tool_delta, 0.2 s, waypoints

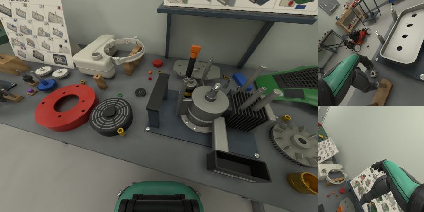R 115 -205 248, -21 87 45, -37 -49 79, 96, tips 15 -12 123, 21 106 124, 4 106 125, -13 107 122, -28 104 102. L -684 343 260, -1 100 -1, 75 1 66, 49, tips 15 -15 125, 23 -79 126, 6 -78 125, -10 -40 66, -22 -39 59. Base. Head 0 35. Camera 363, 0 81 59, 100 0 0

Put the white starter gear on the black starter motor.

R500500500t500500500i500500500m500500500r500500500l500500500 L500499503500500500501t500500500i501500501m500500500r500500500l501499500 B500500500 E500500
